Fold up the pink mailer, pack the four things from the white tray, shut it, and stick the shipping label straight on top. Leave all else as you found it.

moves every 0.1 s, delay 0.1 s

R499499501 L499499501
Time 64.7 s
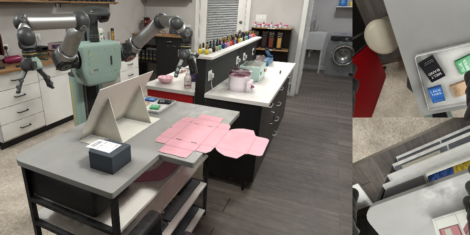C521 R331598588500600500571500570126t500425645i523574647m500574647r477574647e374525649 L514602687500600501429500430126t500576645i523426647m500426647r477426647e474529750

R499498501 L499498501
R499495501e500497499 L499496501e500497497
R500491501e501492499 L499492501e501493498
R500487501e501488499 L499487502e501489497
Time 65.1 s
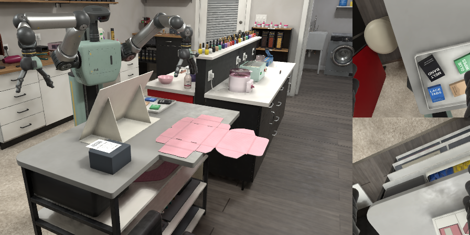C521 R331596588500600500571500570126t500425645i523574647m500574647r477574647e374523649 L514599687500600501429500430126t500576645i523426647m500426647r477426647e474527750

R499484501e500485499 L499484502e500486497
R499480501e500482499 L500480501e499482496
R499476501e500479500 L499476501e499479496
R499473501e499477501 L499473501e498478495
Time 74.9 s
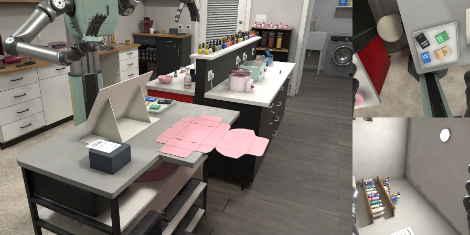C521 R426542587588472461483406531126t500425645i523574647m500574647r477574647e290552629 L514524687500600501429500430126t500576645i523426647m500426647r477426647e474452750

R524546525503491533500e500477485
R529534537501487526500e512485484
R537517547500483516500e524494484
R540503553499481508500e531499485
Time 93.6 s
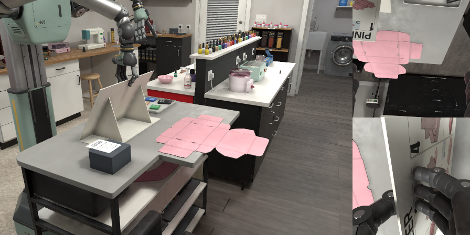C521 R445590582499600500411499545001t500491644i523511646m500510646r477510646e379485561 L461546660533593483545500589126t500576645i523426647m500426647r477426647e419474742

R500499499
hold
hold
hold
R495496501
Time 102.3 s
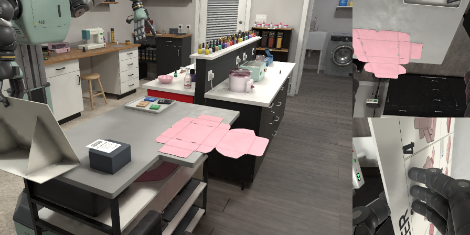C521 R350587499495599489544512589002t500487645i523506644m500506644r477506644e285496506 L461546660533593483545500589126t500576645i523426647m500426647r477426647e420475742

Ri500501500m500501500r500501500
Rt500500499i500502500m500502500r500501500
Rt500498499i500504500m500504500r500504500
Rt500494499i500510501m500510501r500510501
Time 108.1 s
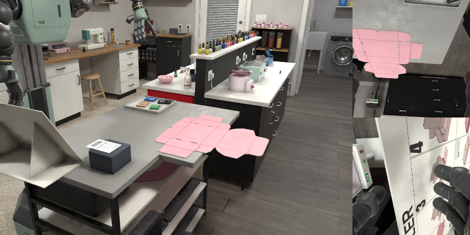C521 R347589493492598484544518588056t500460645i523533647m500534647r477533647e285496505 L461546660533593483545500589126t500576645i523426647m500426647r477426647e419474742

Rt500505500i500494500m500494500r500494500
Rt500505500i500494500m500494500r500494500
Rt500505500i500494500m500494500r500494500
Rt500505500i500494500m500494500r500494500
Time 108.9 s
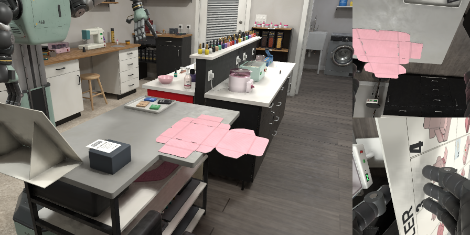C521 R347589493492598484544518588033t500470645i523520647m500521647r477520647e285496505 L461546660533593483545500589126t500576645i523426647m500426647r477426647e419474742

Rt500505500i500494500m500494500r500494500
Rt500505500i500494500m500494500r500494500
Rt500505500i500494500m500494500r500494500
R501495506501500499500t500505500i500494500m500494500r500494500
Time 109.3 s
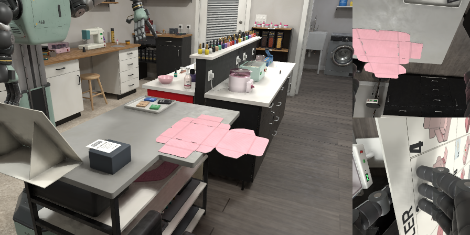C521 R347589494492598484544518588021t500476645i523513647m500514647r477513647e285496505 L461546660533593483545500589126t500576645i523426647m500426647r477426647e419474742

R505490514503500498500t500505500i500494500m500494500r500494500
R508487520505500498500t500501500i500494500m500494500r500494500
R510487523504499498500t500501499i500498499m500499499r500498499e507491500
R511487524504500498500t500509497i500496498m500496498r500496498e508489500
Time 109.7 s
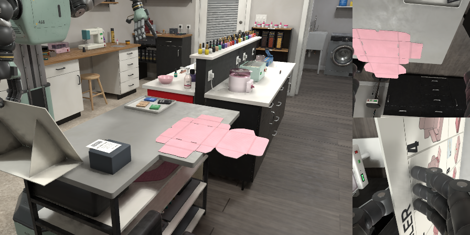C521 R350585501495599490544512589011t500479645i523506647m500507647r477506647e285495506 L461546659533593483545500589126t500576645i523426647m500426647r477426647e419474742

R511488524503500499500t500517493i500493496m500493496r500493496
R511490525503500499500t500522490i500490495m500490495r500490495
R510492525503500499500t500517492i500492496
R510491523503500499500t500516493i500491496m500492496r500490495
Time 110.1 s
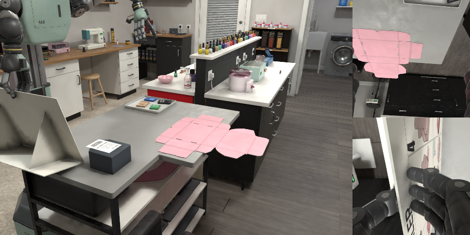C521 R355581510497600493545507589000t500486642i523504645m500504645r477504645e289491505 L461546660533593483545500589126t500576645i523426647m500426647r477426647e420474742

R509490522502500499500
R509490521501500499500m500492497
R508491520501500499500t500514494i500490496m500491497r500489496
R508492519502500499500
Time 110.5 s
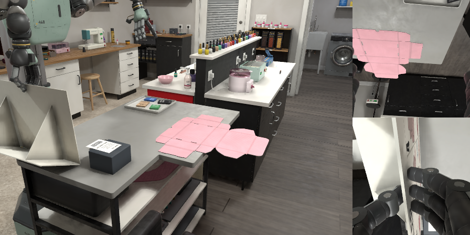C521 R360577520498600496545504589000t500488642i523504645m500504645r477504645e294488506 L461546660533593483545500589126t500576645i523426647m500426647r477426647e419474742

R508495519502500499500e512491501
R508498519502500499500t500515494i500489495m500490496r500489495e512491501
R508499518502500499500
R506502515
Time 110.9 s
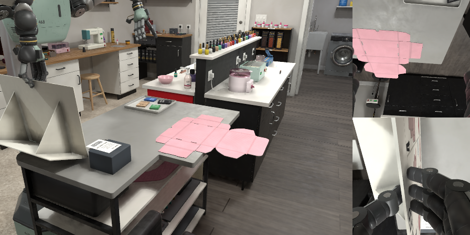C521 R364577527499600499545501589000t500487643i523503646m500503646r477503646e298485506 L461546660533593483545500589126t500576645i523426647m500426647r477426647e419474742

R502505509t500517492i500489495r500489494
R500506504
hold
hold
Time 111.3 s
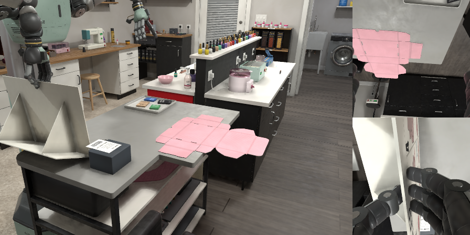C521 R365579530500600500545500589000t500487643i523503646m500503646r477503646e300486506 L461546660533593483545500589126t500576645i523426647m500426647r477426647e419474742

hold
hold
hold
R495500492499500500500
R490502483498500501500
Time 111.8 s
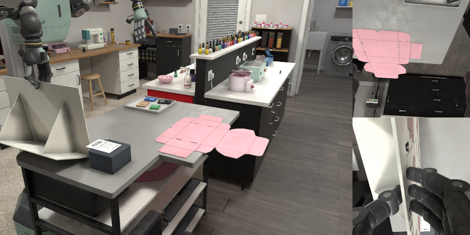C521 R365579530500600500545500589000t500487643i523503646m500503646r477503646e299486506 L461546660533593483545500589126t500576645i523426647m500426647r477426647e419474742

R488504479497500501500
R488506479497500501500
R489507479497500501500
R489507480497500501500
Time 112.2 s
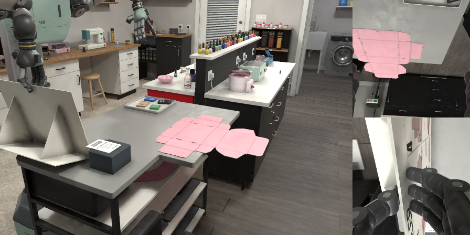C521 R360581520498600497545504589000t500486644i523502646m500503646r477503646e294490505 L461546660533593483545500589126t500576645i523426647m500426647r477426647e419474742

R489508481497500501500e493504500
R490509482497500501500e495502500
R492508485i500491496r500490496
R493507489498500501500
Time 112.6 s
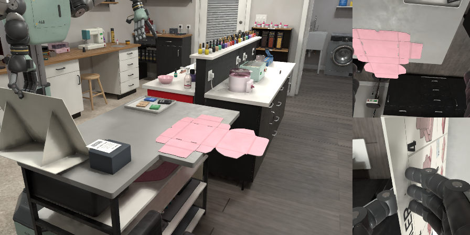C521 R356585512497600494545507589000t500484645i523502645m500502645r477502645e290492505 L461546660533593483545500589126t500576645i523426647m500426647r477426647e420474742

R494506491
R494506492497500501500
R494507491
R494507492497500502500t500522489m500492496r500491496
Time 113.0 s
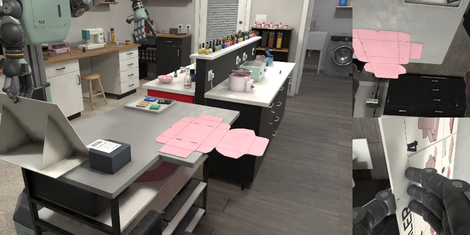C521 R354587508497600493544507589002t500482645i523502645m500502645r477502645e287494505 L461546660533593483545500589126t500576645i523426647m500426647r477426647e420474742

R496505495
hold
R498503499
hold
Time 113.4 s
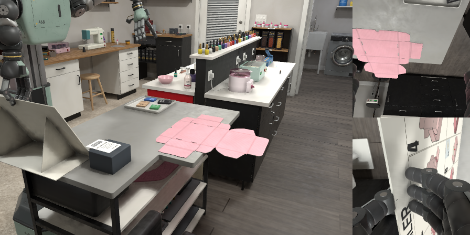C521 R353588506497600493544507589003t500481645i523502645m500503645r477503645e287494505 L461546660533593483545500589126t500576645i523426647m500426647r477426647e420474742

Rt500518492i500494497m500494497r500494497
Rt500506498i500498499m500498499r500498499
Rt500499500i500500501m500501500r500500501
Ri500501500r500501500
Rt500499500m500501500r500501500
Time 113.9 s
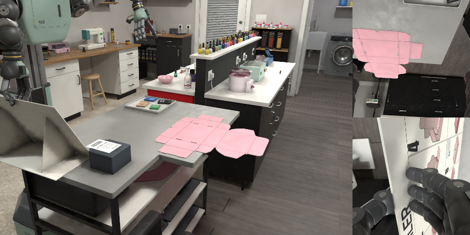C521 R353588506496600492544509589007t500479646i523504646m500503645r477504646e288494505 L461546660533593483545500589126t500576645i523426647m500426647r477426647e420474742

Ri500501499m500501500
Rt500498499i500503500m500503500r500503500
Rt500495499i500511501m500511501r500510501
Rt500491499i500520501m500515501r500515500
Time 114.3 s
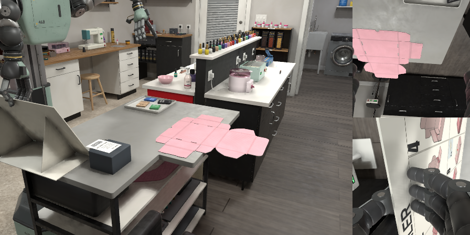C521 R353589505495599491544510589012t500477645i523507645m500507645r477507645e288494505 L461546660533593483545500589126t500576645i523426647m500426647r477426647e420474742

Rt500489499i500519500m500523500r500522500
Rt500489499i500518500m500519500r500520500
Rt500489500i500513501m500515501r500515501
Rt500489500i500512501m500511501r500511501
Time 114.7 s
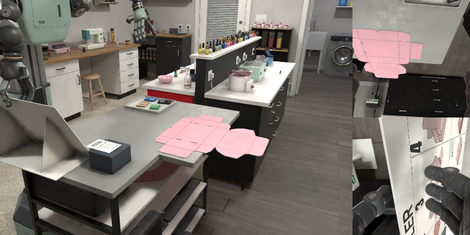C521 R353589505495599491544510589046t500466645i523528646m500529646r477529646e288494505 L461546660533593483545500589126t500576645i523426647m500426647r477426647e419474742

Rt500488501i500511501m500510501r500510501
Rt500490500i500510500m500509500r500509500
Rt500494500
Rt500498500
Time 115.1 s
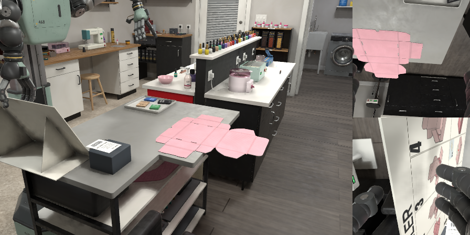C521 R353589505495599491544510589068t500455645i523541647m500540647r477540646e289494505 L461546660533593483545500589126t500576645i523426647m500426647r477426647e419474742

Rr500502500
Rt500502500
R499497501
R499496501t500503500
R499496501t500502500
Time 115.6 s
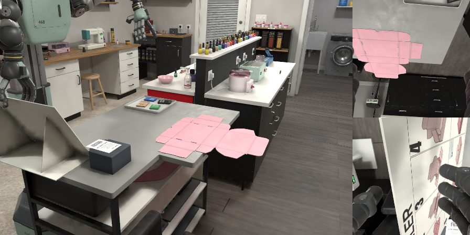C521 R353588506495599491544510589067t500456645i523541646m500540647r477541647e288494505 L461546660533593483545500589126t500576645i523426647m500426647r477426647e419474742

hold
hold
hold
R500484500t500497500i500504500m500504500r500504500
R501470502t500493500i500507500m500508500r500507500e499488502
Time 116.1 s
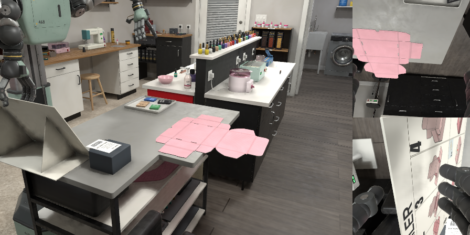C521 R353587506495599491544510589066t500457645i523541646m500541647r477541647e288493505 L461546660533593483545500589126t500576645i523426647m500426647r477426647e420474742

R507468513500500498500t500490500i500510500m500511500r500510500e505482503
R515474525499500497500t500488500i500511500m500512500r500512500
R521479534500500497500t500487500i500512500m500512500r500512500
R524482538500500497500t500486500i500512500m500512500r500512500
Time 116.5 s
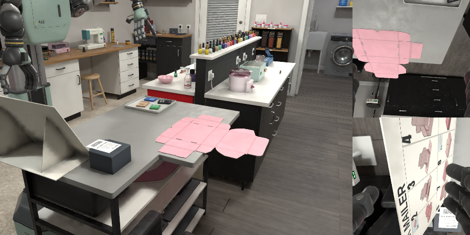C521 R359574514499600490545509589091t500445645i523554647m500554647r477554647e292486506 L461546660533593483545500589126t500576645i523426647m500426647r477426647e420474742

R526482539500500496500t500488500i500512500m500512500r500512500
R527482540501500496500t500489500i500512500m500510500r500510500e531477507
R528481541501500496500t500490500i500511500m500511500r500508500e533475509
R529480541501500496500t500491500i500509499m500506500r500509499e535476511
